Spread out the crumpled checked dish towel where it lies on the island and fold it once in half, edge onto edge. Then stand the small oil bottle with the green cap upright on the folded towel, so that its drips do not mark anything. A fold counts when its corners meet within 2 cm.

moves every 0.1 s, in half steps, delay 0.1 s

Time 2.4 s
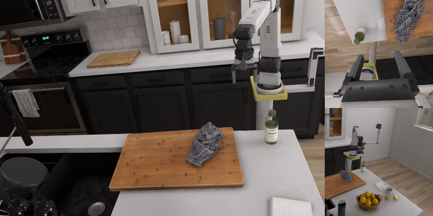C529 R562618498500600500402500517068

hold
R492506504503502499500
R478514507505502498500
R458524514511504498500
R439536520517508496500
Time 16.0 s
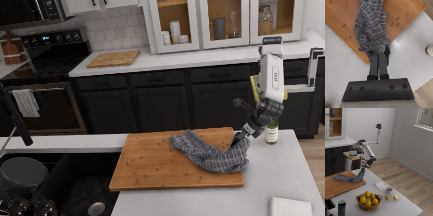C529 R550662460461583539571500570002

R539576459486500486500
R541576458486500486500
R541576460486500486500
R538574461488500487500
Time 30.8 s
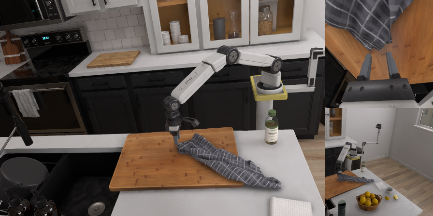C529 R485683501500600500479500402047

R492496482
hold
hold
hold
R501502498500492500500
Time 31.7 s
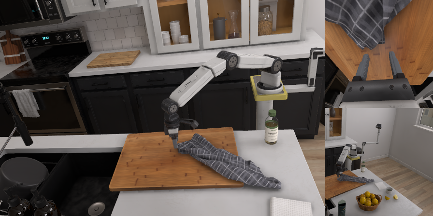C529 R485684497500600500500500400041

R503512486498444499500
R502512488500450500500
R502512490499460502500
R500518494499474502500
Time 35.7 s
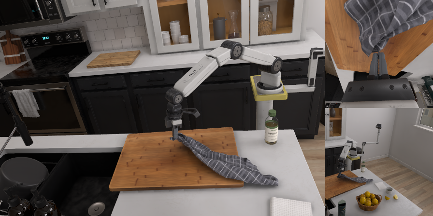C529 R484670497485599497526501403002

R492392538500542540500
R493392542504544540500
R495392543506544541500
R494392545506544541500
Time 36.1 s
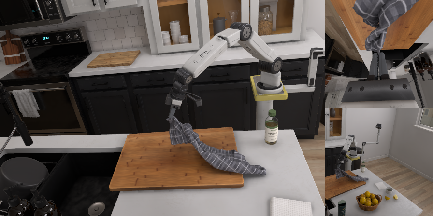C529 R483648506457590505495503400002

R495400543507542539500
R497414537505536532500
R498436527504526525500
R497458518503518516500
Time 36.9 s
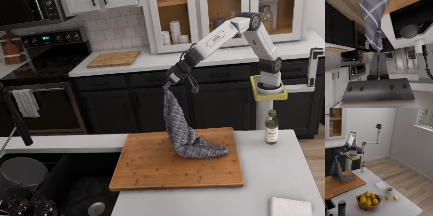C529 R482621517435570531457500410002

hold
hold
hold
hold
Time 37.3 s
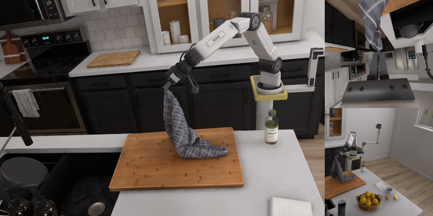C529 R482621517435569531457500409002

hold
hold
hold
hold
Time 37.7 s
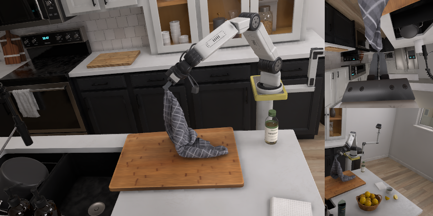C529 R482621517435570531458500409002

hold
hold
R497486507503504503500
R494468515505508508500
R488444526508512514500
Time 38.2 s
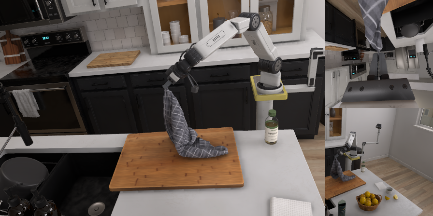C529 R481618518434567534455501411002

R486424533511516517500
R482410542516520521500
R481402546517520523500
R481396546516522525500
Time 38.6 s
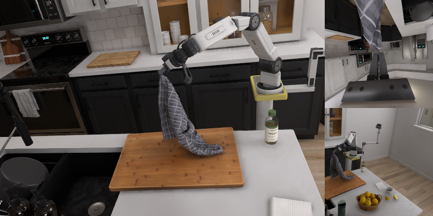C529 R477599527431553548444502417002

R481396544516522525500
R483402541517520523500
R485408535518516522500
R486414527519510522500
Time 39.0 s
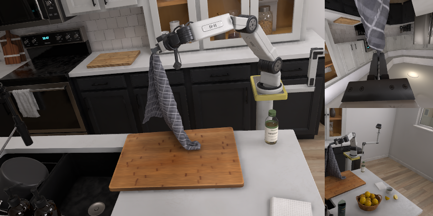C529 R474580535431537562433500426002

R485420522519506522500
R486420520519502522500
R487420519520502520500
R489420517522502521500
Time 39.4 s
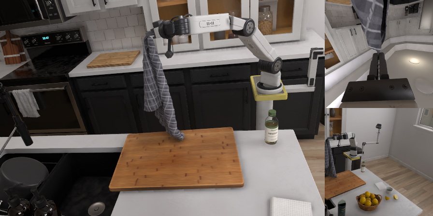C529 R471563539429516569430500428002

R491424514520502520500
R498436506517502517500
R506456496510502512500
R518496481501500503500
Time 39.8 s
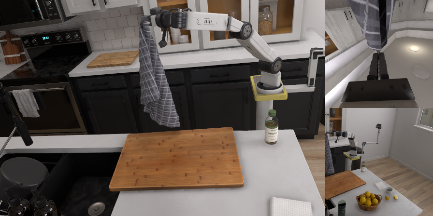C529 R470547541430497571429500430002

R530530471492500493500
R537548465488500487500
R537552465486500486500
R537550465488502487500
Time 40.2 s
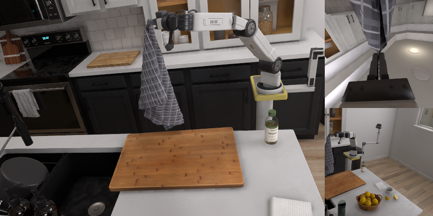C529 R476554535429505571429500429002

R537550463489502489500
R545556455491500490500
R551562449491500490500
R557566444492500493500
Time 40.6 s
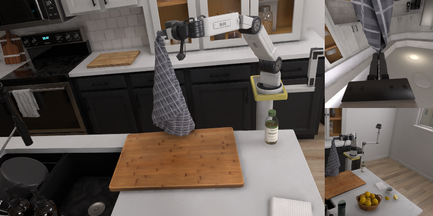C529 R487568525430517570429500429002

R558570441492500493500
R561570440491500490500
R561568440491502490500
R559570439492502493500
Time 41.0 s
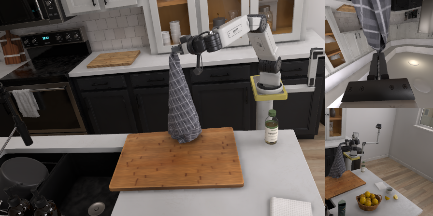C529 R498581514431524568429500429002

R557572440492500493500
R556576442493500491500
R555578444491500490500
R554580446490500492500
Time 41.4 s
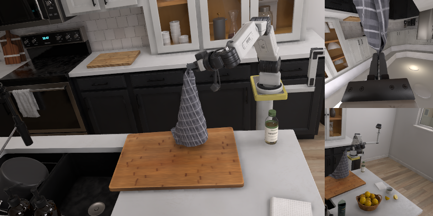C529 R510596501433532567429500429002

R554580447492500493500
R551582449493500491500
R551584449493502491500
R551584449491502490500
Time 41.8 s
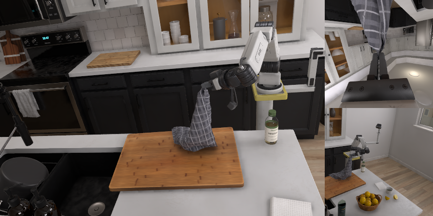C529 R522614490435540565429500429002

R551582449490500492500
R551582449490500492500
R551584449492500493500
R549582450493500491500
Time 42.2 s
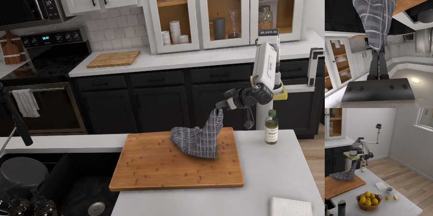C529 R533632478438548562429500430002

R545580453491500490500
R542578456490500492500
R541576460492500493500
R540574462493500491500
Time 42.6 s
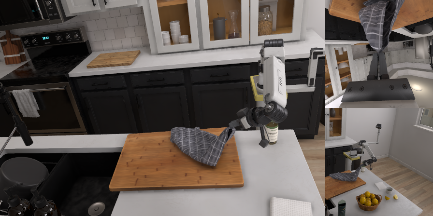C529 R544651468442556559429500430002

R538574461491500490500
R538574461490500492500
R538574461490500492500
R538576461491500490500
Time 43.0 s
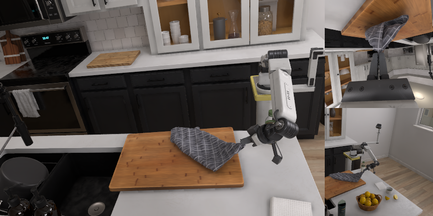C529 R551665460445562555429500429002

R540576462491500490500
R538574461492500493500
R537572463492500493500
R533566468492500493500
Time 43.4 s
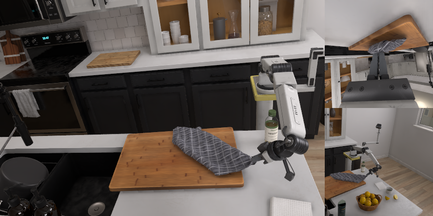C529 R559681452449569551429500430002

R528556472494500493500
R524548477496500494500
R520540480497500497500
R516534485497500497500
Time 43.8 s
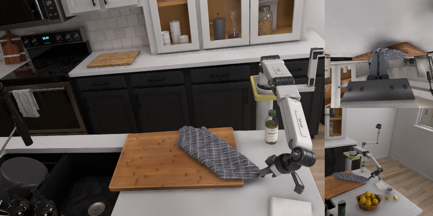C529 R565693446452573548429500429002

R513528488
R507514492498500499500
hold
hold
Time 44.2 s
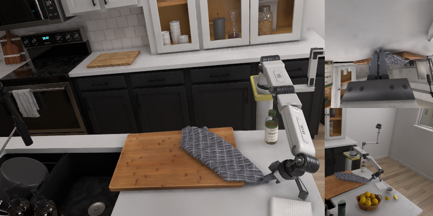C529 R567697444453574547429500429002

R500500500
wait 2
R500498500500500500518
R500492500
R503480497
R505466493
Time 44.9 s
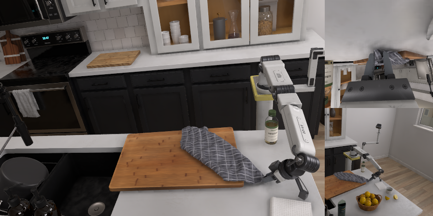C529 R567696444453575547429500429020

R504444495499500497500
R497428501496500494496
R485428511492500493500
R475440523491500490500
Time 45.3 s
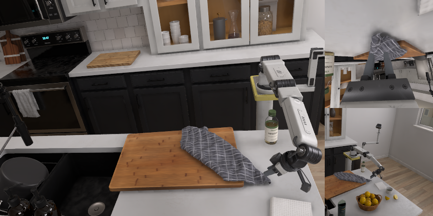C529 R567683443455577545429500429016

R471446527489500489500
R466438534486500486500
R456428543484502486494
R451422550486502486500
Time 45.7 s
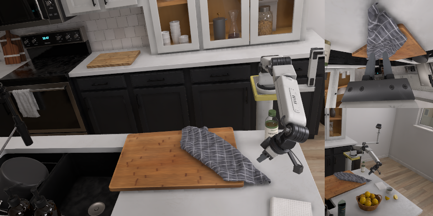C529 R562673449461583539429500429016

R450424554488500487500
R449424556488500487500
R449426558489500489497
R450426558489500489500
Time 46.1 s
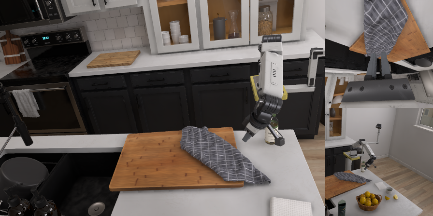C529 R551656460470590531429500430010

R450426558489500489495
R454432553491500490500
R459440547493500491500
R470454536494500493500
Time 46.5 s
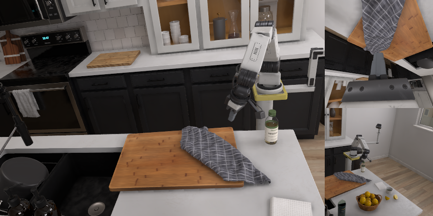C529 R541641472477595523429500430000

R478470524496500494500
R489486513
R496494505
hold
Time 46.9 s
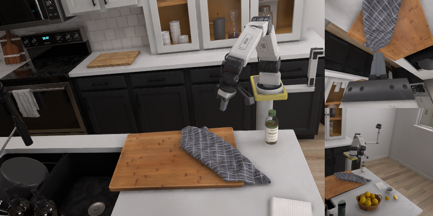C529 R536634478481596520429500430000

hold
R490500509
R479500522
R464500538
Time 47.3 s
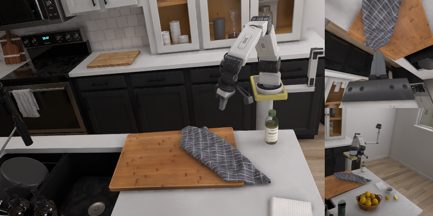C529 R533633480481596520429500430000

R453500551
R442500564
R435500572
R433500575
